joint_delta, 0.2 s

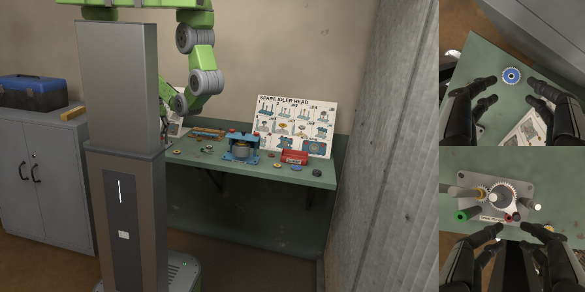R joints -52 -29 66 66 133 130 -96, 300 81 95, 0 0 -100, 18 -98 0, 27, tips 18 -21 146, 18 22 147, -18 21 146, -18 -22 146. L joints 41 -17 56 65 132 131 -58, 378 452 90, 0 0 -100, 87 50 0, 50, tips 18 33 146, 18 -33 146, -18 -32 146, -18 33 146. Torso joints 805. Base. Camera -1030 -613 626, 89 25 -37, 28 -96 4

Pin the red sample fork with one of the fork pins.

R506496507495501499465493t500505499i500493498m500493499r500506499 L500499500501500500500501t500500500i500500500m500500500r500500500
